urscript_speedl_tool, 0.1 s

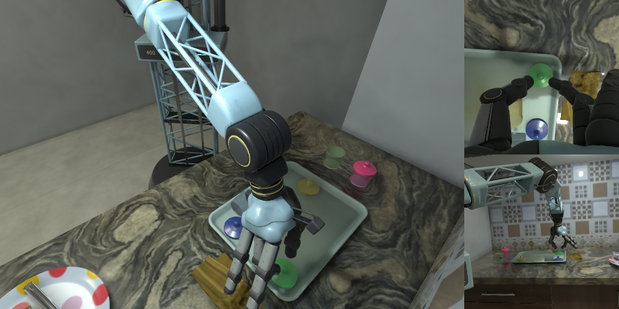R 112 506 257, 24 94 -24, -73 1 -68, 28, tips 0 -28 175, 30 122 160, 0 24 178, -30 122 160. Camera 572, 1 65 76, 100 -1 0

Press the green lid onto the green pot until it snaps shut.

speedl(in_tool([-0.012, -0.005, 0.073, 0.00, 0.00, 0.00]), a=5)
rq_move(221)
set_thumb([0.000, 0.000, 0.000])
set_index([0.000, 0.000, 0.000])
set_middle([0.000, 0.000, 0.000])
set_ring([0.000, 0.000, 0.000])
